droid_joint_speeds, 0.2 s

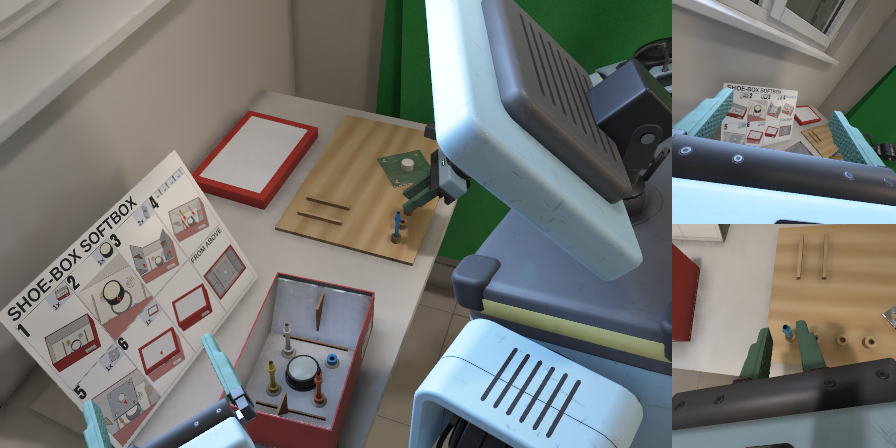R joints 99 77 -106 126 -133 34 38, 464 -287 124, 58 34 -74, 52 -86 1, 28. L joints 17 45 67 136 -79 77 9, 332 423 472, 89 -45 -7, -43 -87 24, 110. Torso joints 469. Base. Camera -24 625 1027, 43 -59 -69, -81 -59 0

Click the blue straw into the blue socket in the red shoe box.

[-0.11, -0.21, 0.05, -0.16, -0.17, 0.01, 0.21, 0.81, 0.00, 0.00, 0.00, 0.00, 0.00, 0.00, 0.00, 0.00, 0.000, 0.000, 0.000, 0.00]
